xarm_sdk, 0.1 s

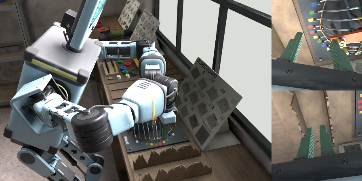R 486 -245 196, 0 0 -100, -30 95 0, 13. L 437 -73 137, -1 0 -100, 15 99 0, 53. Base. Camera 464 -1029 868, -8 85 -52, 100 8 -4
right.set_servo_cartesian([485.7, -245.3, 195.7, -179.8, 0.2, -162.4])
right.set_gripper_position(100)
left.set_servo_cartesian([437.1, -73.3, 137.4, -179.9, -0.6, 171.3])
left.set_gripper_position(406)
base.move(0.0, 0.0, 0.0)

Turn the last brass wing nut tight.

right.set_servo_cartesian([485.6, -245.0, 195.8, -179.8, 0.2, -162.4])
left.set_servo_cartesian([419.8, -59.4, 137.4, -179.9, -0.6, 175.8])
left.set_gripper_position(405)
base.move(-0.1, 0.0, 0.0)
